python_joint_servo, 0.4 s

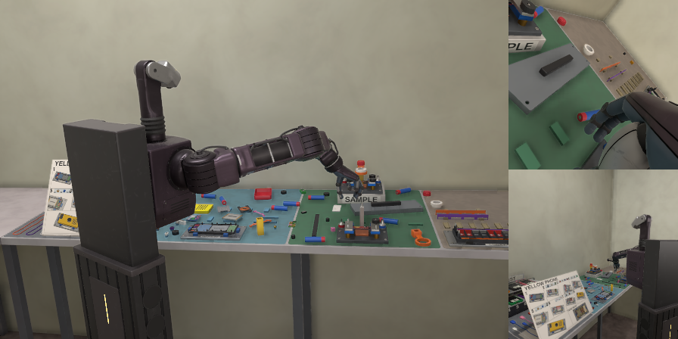R joints 99 29 -119 65 69 -67 89, 659 -247 108, 0 0 -100, 72 -69 0, 36, tips 12 14 104, 20 63 105, 5 64 105, -8 34 55, -18 33 50. Torso joints 614. Base. Camera -811 -1113 669, 73 64 -26, 65 -76 -5
arm.servo_j([1.732, 0.512, -2.069, 1.133, 1.201, -1.167, 1.547])
arm.gripper.move(0.036)
arm.move_thumb(0.012, 0.014, 0.104)
arm.move_index(0.020, 0.063, 0.105)
arm.move_middle(0.005, 0.064, 0.105)
arm.move_ring(-0.008, 0.034, 0.055)
arm.move_little(-0.018, 0.033, 0.050)
torso.move(0.614)
base.move(0.000, 0.000, 0.000)

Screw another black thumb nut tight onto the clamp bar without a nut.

arm.servo_j([1.729, 0.509, -2.068, 1.127, 1.202, -1.165, 1.546])
arm.move_thumb(0.012, 0.015, 0.104)
arm.move_middle(0.005, 0.063, 0.105)
arm.move_little(-0.018, 0.033, 0.049)
base.move(0.030, -0.005, 0.116)
